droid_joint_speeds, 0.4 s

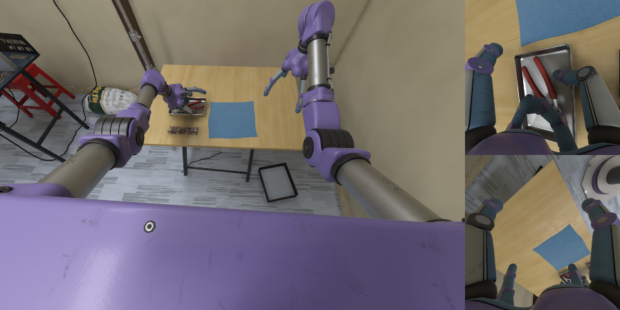R joints 50 -5 63 117 148 22, 726 -208 240, 0 0 -100, -18 98 0, 195, tips 0 -110 179, 109 0 179, 0 109 179, -109 0 179. L joints 51 10 24 56 -71 35, 808 294 27, 35 -38 -86, -79 -61 -6, 67, tips 0 42 180, 110 0 179, 0 -44 181, 26 0 113. Camera 85 4 791, 48 3 -88, 7 -100 0

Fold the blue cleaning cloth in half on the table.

[0.00, 0.00, 0.00, 0.00, 0.00, 0.00, 0.00, 0.000, 0.000, 0.000, 0.000, 0.000, 0.000, 0.000, 0.000, 0.000, 0.000, 0.000, 0.000, 0.00, 0.00, 0.00, 0.00, 0.00, 0.00, 0.67, 0.000, -0.016, 0.001, 0.000, 0.000, 0.000, 0.000, 0.003, -0.003, 0.000, 0.000, 0.000]
